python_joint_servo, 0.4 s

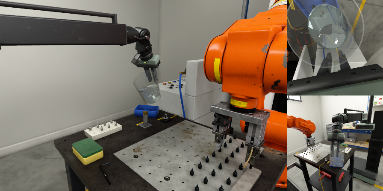R joints -89 375 12 -61 -24, 17 1022 158, -18 49 -85, -94 -34 0, 22. Torso joints 777. Camera 681 358 339, -71 64 -28, 67 74 -1
arm.servo_j([-1.556, 0.375, 0.215, -1.061, -0.418])
arm.gripper.move(0.022)
torso.move(0.777)

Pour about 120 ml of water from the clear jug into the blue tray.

arm.servo_j([-1.559, 0.375, 0.212, -1.058, -0.416])
arm.gripper.move(0.000)
